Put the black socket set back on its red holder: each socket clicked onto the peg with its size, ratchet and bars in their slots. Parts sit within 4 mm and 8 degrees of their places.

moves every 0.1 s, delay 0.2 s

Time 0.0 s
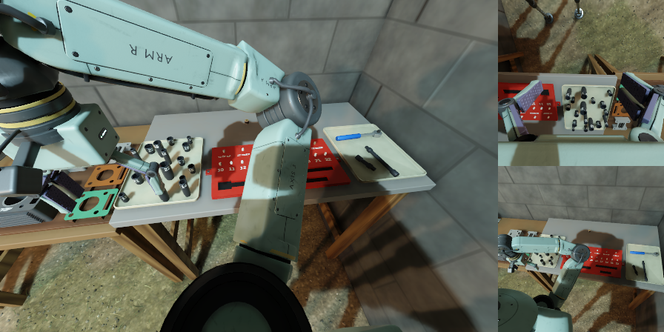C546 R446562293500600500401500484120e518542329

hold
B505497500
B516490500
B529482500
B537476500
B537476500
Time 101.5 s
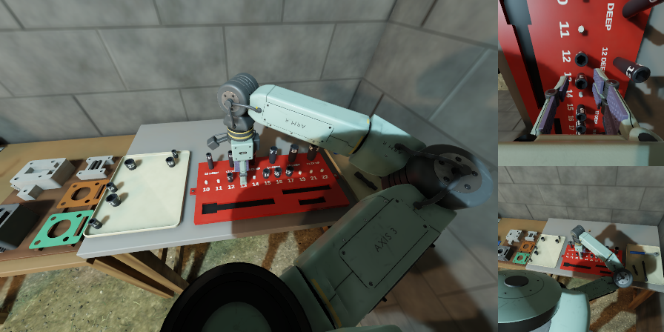C546 R495603342500600500487500599044e571556296

R500496500
R500488500
R497476501
R491462502
R476463504
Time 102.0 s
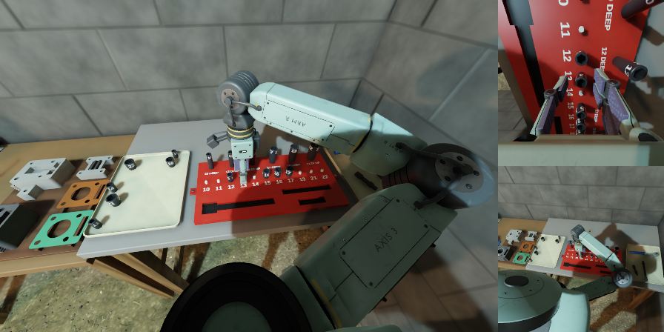C546 R495601342500600500487500599044e571555296

R456477507
R441491509
R437501510
R437504510
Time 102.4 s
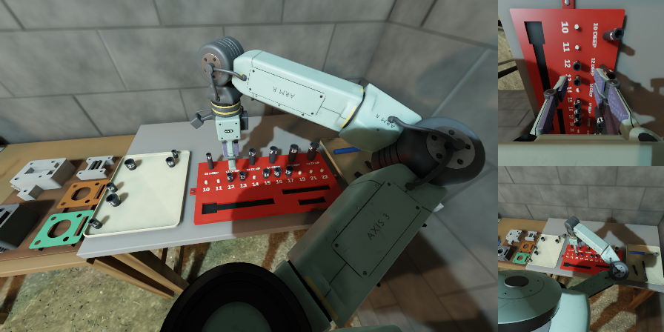C546 R481587344500600500487500599044e558544307

R436505511
R436506511
R435506511e444504530
R435506510e443514529
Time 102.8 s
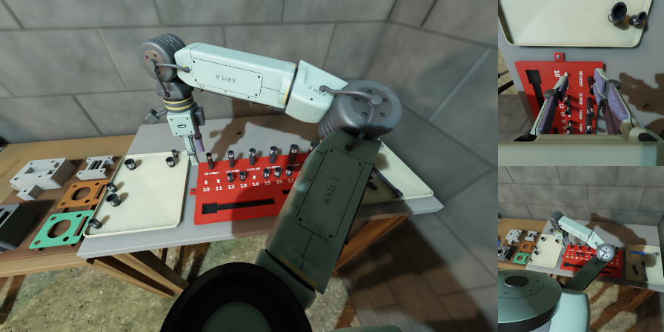C546 R454588348501600499487501599044e535540322

R434506510e440513524
R435507511
R435506511
R439508510
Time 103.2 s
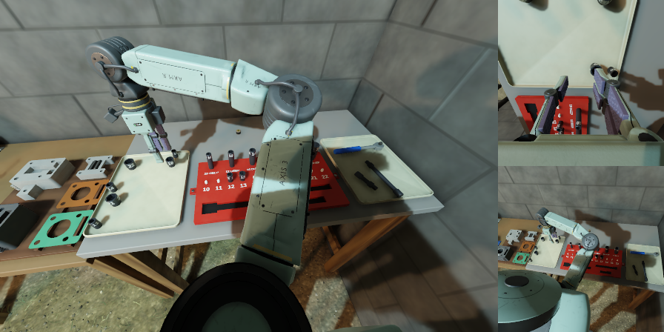C546 R430590352501600499487501599044e516544330

R446511509
R461514507
R479517504
R494516503
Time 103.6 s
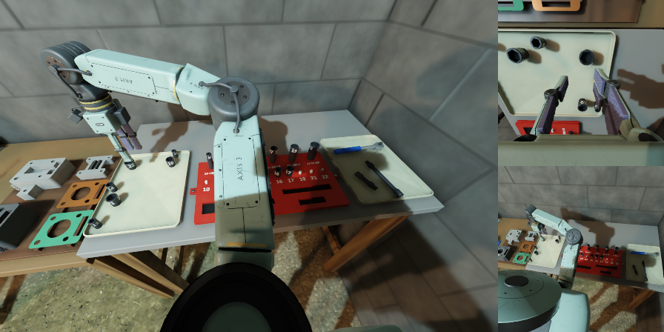C546 R402594356501600499487501599044e486547333

hold
hold
R500500500
hold
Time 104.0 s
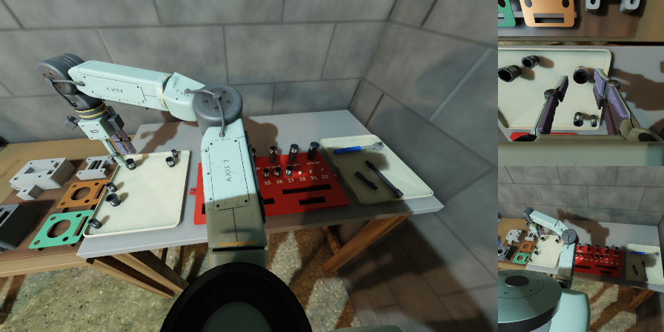C546 R399599357501600500487500599044e485549334

hold
R500507500
R500514500
R500518500
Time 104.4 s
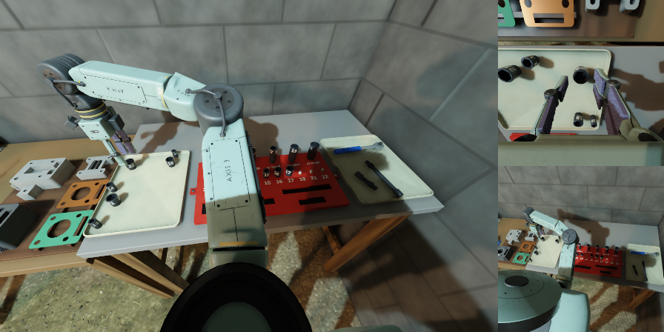C546 R399600357500600500487500599044e485550334

R500517500
R500510500
hold
R500500500
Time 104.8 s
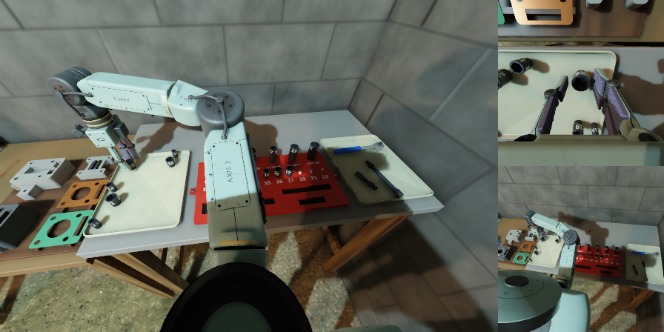C546 R399606357500600500487500599044e486552335

hold
hold
R500500500500500500460
R500500500500500500460
R500500500500500500460
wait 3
R500500500500500500462
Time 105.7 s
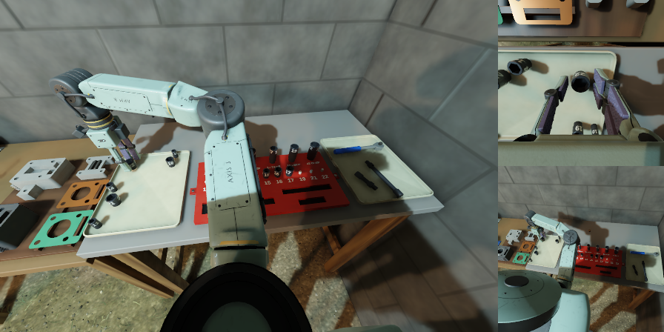C546 R399606357500600500487500599042e486553335

hold
hold
hold
hold
